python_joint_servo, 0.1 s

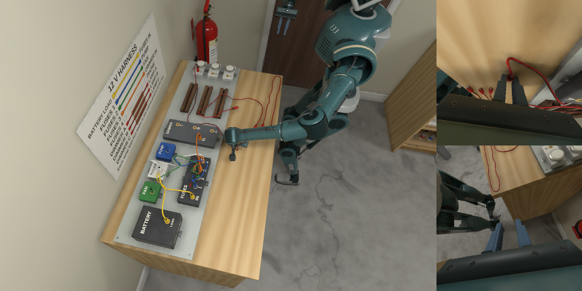R joints 49 98 -64 127 122 -57 111, 305 -277 146, 5 62 -79, 100 -9 -1, 26. L joints 86 70 -117 73 131 -70 66, 416 418 23, -10 -51 -85, 98 -20 0, 13. Torso joints 448. Base. Camera 378 1076 1019, 11 -52 -85, -98 -22 1
right.servo_j([0.860, 1.708, -1.110, 2.220, 2.136, -1.000, 1.943])
right.gripper.move(0.026)
left.servo_j([1.505, 1.216, -2.039, 1.282, 2.293, -1.218, 1.151])
left.gripper.move(0.013)
torso.move(0.448)
base.move(0.000, 0.000, 0.000)

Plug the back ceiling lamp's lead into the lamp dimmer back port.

left.servo_j([1.509, 1.219, -2.038, 1.286, 2.290, -1.222, 1.155])
left.gripper.move(0.000)
